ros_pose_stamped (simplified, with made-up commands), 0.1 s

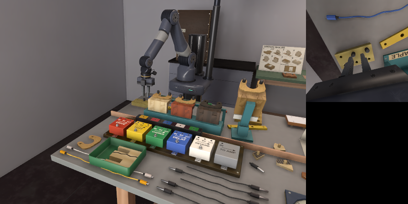R 469 -135 74, 1 0 -100, -3 100 0, 24. Base. Camera 1633 533 578, -82 -43 -38, -47 88 1
pose: {position: {x: 0.4688, y: -0.1352, z: 0.0742}, orientation: {x: -0.016, y: 1.000, z: 0.001, w: 0.006}}
gripper: {position: 0.0240}
base: {forward: 0.0000, left: 0.0000, turn_left: 0.000}

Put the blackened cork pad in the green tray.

pose: {position: {x: 0.4778, y: -0.0943, z: 0.0957}, orientation: {x: -0.012, y: 1.000, z: 0.001, w: 0.006}}
gripper: {position: 0.0416}
base: {forward: 0.0000, left: 0.0001, turn_left: 0.000}
